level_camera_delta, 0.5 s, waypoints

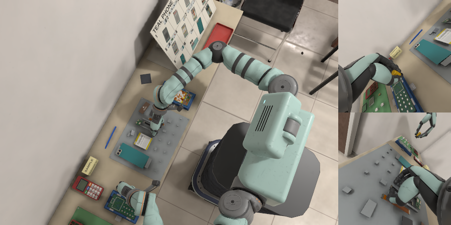R -52 1255 302, 5 99 -10, -50 -6 -86, 8, tips 14 25 90, 15 54 92, 5 37 62. L -161 1137 39, 0 100 1, 90 0 -43, 5, tips 12 -30 104, 21 -48 105, 5 -48 105. Base. Camera 1257, 0 96 29, 100 0 0

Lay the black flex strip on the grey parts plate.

R500490500500500500501t500500500i500501500m500500500 L500500500500500500495t503482493i497513495m500507497
